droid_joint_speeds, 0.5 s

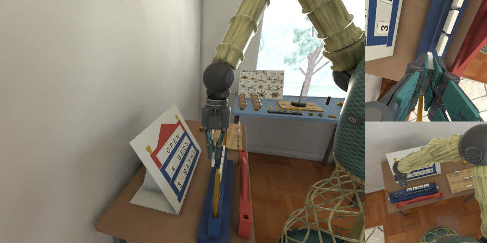R joints 141 -4 33 109 -24 -35 -34, 639 95 207, 0 9 -100, -99 15 1, 7. Torso joints 615. Camera 670 581 515, 13 -91 -39, -99 -13 -2

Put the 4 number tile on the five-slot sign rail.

[-0.13, -0.25, 0.04, -0.11, 0.04, 0.12, 0.12, 1.00, 0.000]
